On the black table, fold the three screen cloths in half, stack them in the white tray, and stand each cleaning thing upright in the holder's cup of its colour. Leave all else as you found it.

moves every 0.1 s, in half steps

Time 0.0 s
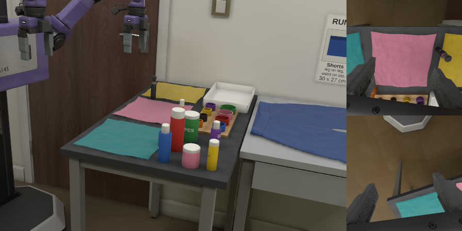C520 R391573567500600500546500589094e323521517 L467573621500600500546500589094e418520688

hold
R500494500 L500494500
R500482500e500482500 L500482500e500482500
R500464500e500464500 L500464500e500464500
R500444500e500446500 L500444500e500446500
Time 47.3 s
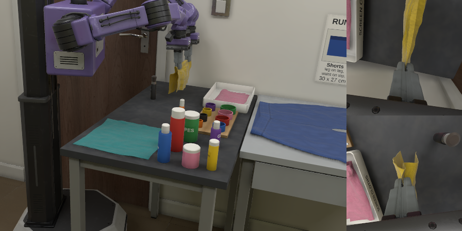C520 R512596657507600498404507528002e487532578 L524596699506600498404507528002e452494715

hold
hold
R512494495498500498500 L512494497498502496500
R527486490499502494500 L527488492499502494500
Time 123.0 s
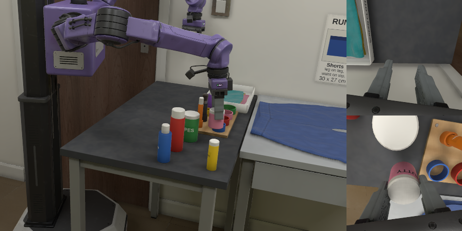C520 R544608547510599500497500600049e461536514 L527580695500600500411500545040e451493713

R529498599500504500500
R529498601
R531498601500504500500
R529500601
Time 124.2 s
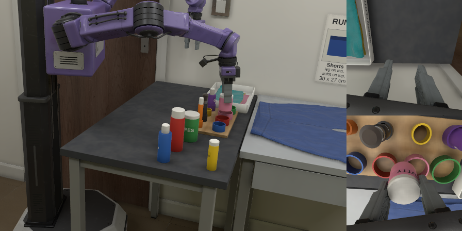C520 R557608592510599499503501600049e483534545 L527580695500600500411500545040e451493713

R516524552
R508522527
hold
hold
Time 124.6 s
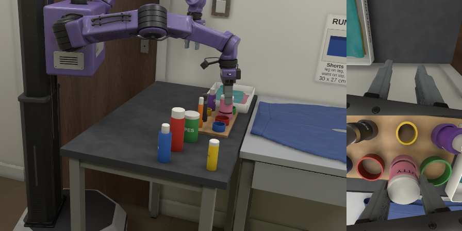C520 R559611597510599499503501600049e486536551 L527580695500600500411500545040e451493713

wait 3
R500500500
R500502500
R500504500
R500506500
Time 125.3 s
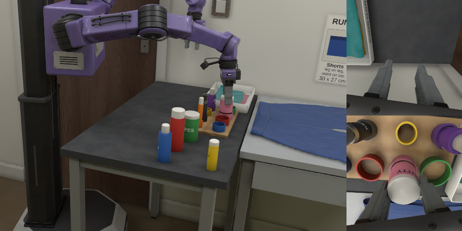C520 R559612597510599499503501600049e486536551 L527580695500600500411500545040e451493713

R500510500
R500512500
R500514500
R500514500
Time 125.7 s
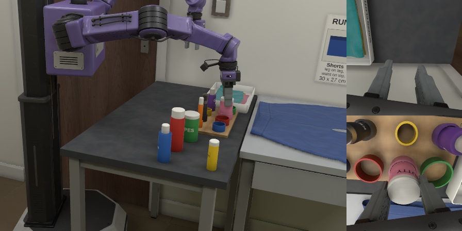C520 R559613597510599499503501600049e486537552 L527580695500600500411500545040e451493713

R500514500
R500512500
R498512500
R498512500
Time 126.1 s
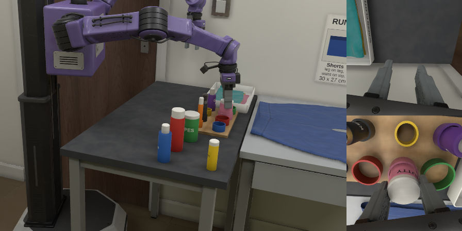C520 R559616597510599499503501600049e486538552 L527580695500600500411500545040e451493713

R498514500
R500514500
R500514500
R500514500
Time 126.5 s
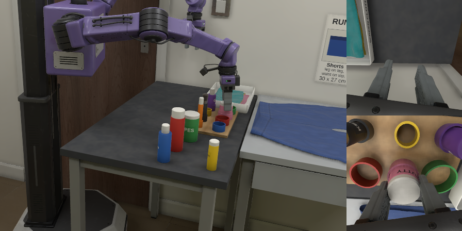C520 R559617597510599499503501600049e487539552 L527580695500600500411500545040e451493713

hold
hold
R500500500
hold
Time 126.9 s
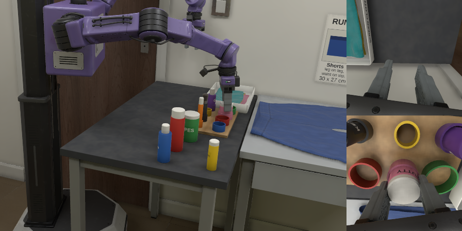C520 R559618597511599499503500600049e487539552 L526580695500600500411500545040e451493713

hold
hold
hold
hold
R500500500500500500515
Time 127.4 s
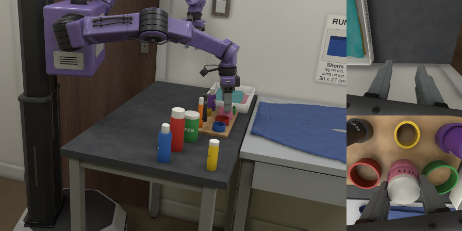C520 R559618597510599499503501600049e487539552 L527580695500600500411500545040e451493713

hold
hold
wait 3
R498484500
R498464500
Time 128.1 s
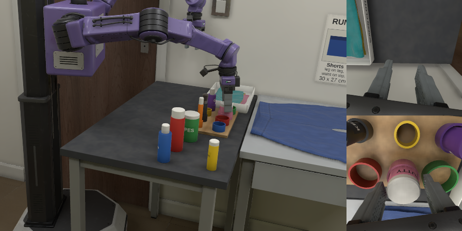C520 R559618597510599499503501600064e487539552 L527580695500600500411500545040e451493713

R498436500
R498414500
R495402493e483456486
R489402485500498500500e480456478
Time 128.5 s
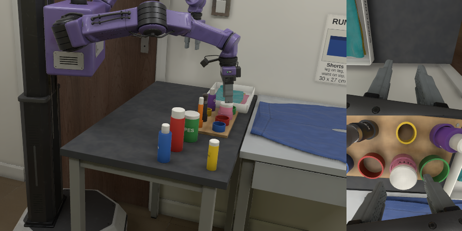C520 R559607597511599499503501600064e485533551 L527580695500600500411500545040e451493713

R475422464500490498500e470462449
R459448444500482496503e459470422
R446472425502476496500
R439488418502474496500
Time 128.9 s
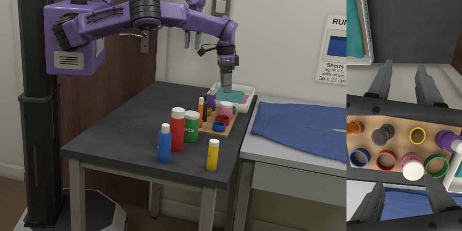C520 R554597590512599500496500600067e480528542 L527580695500600500411500545040e451493713

R435496414502474496500
R435500414502474496500
R435500414500474496500e426516401
R435500414500472496503
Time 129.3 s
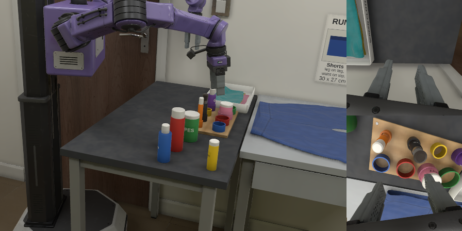C520 R544597577515599503483499598067e470528526 L527580695500600500411500545040e451493713

R435500412500472496500
R435502412500474496500
R435502412500474496500
R433502414500474496500
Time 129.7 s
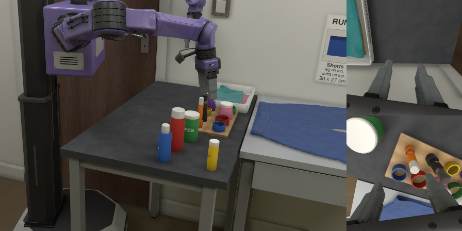C520 R535596564517598506469499595070e457532513 L527580695500600500411500545040e451493713

R435504414500472496500
R437510416502474496503
R448534429502478496500
R461560446500484498500
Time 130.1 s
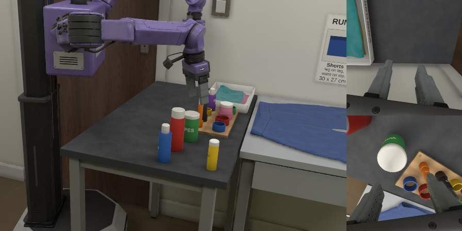C520 R526598551518598509456500590073e443540503 L527580695500600500411500545040e451493713

R475584468
R487596485
R495590493
R498574498
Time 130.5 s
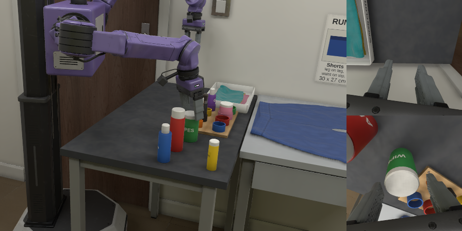C520 R523609547518598510453500588073e440544501 L527580695500600500411500545040e451493713

R498548500
R498526500
hold
hold
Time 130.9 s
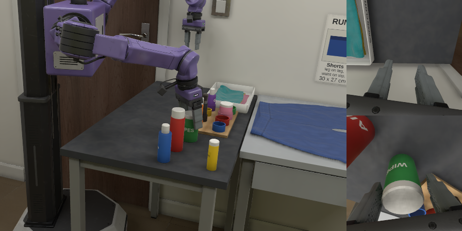C520 R522617547518598510453500588073e441545502 L527580695500600500411500545040e451493713

hold
R502500498
R502500496500500500497
hold
hold
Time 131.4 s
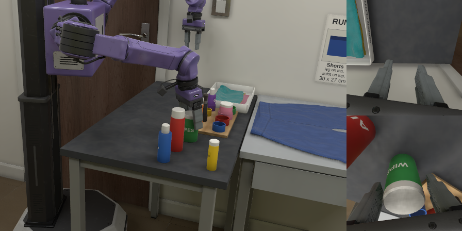C520 R523617547518598510453500588073e441545502 L527580695500600500411500545040e451493713

hold
hold
hold
R500500500500500500497
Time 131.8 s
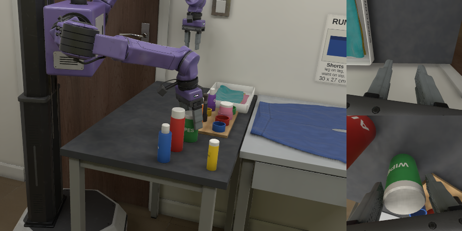C520 R523617547518598510453500588070e441545502 L527580695500600500411500545040e451493713

hold
R500500500500500500497
hold
R500500500500500500497
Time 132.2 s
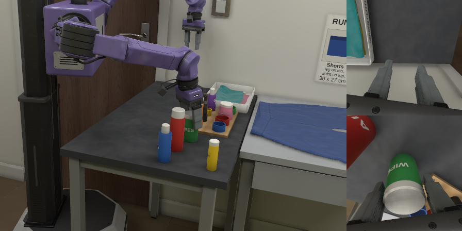C520 R523617546518598510453500588064e441545502 L527580695500600500411500545040e451493713

hold
R500500500500500500497
hold
R500500500500500500497
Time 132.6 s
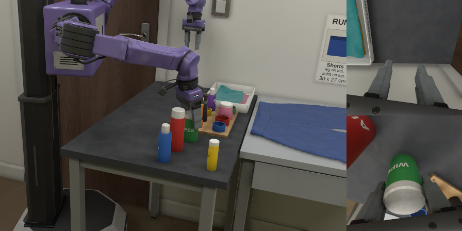C520 R523617546518598510453500588058e441545502 L527580695500600500411500545040e451493713

hold
R500500500500500500497
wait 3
R500484500
R500466500
R500440500
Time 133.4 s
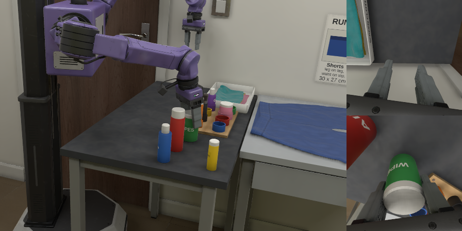C520 R523616546518598510453500588056e441545502 L527580695500600500411500545040e451493713

R500418502e490496497
R500404502500500500497
R506402505
R523412512
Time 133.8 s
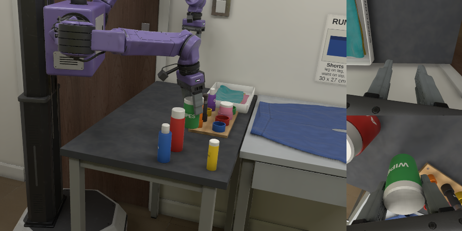C520 R523603547518598510453500588056e439544501 L527580695500600500411500545040e451493713

R542428522
R565450532
R579472539
R589488542500502500500
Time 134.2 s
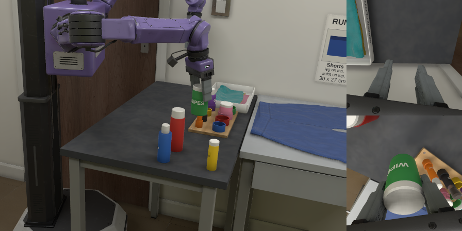C520 R531594550518598510453500588056e447537505 L527580695500600500411500545040e451493713

R590496546
R586498554
R577498563e579484561
R564498576
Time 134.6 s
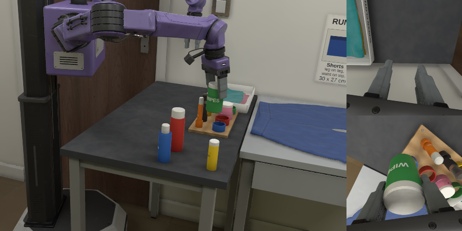C520 R544593558518598510454500589056e460532515 L527580695500600500411500545040e451493713

R551500587500502498500
R540500594
R534500597
R532498597
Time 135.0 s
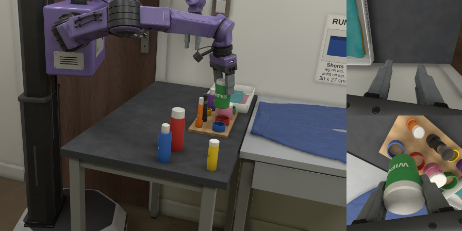C520 R551593571518598509454500589056e469530524 L527580695500600500411500545040e451493713

R531498599e549496565
R529500599
R529500599502502500500
R530500597
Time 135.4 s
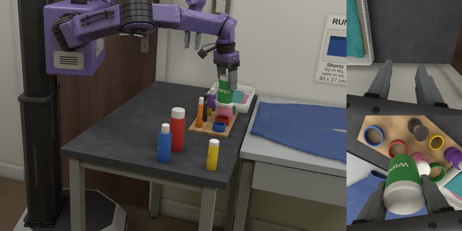C520 R555593584518598509454500589056e476529534 L527580695500600500411500545040e451493713

R529498599
R529498599500502498500
R529500599e535510583
R528508595
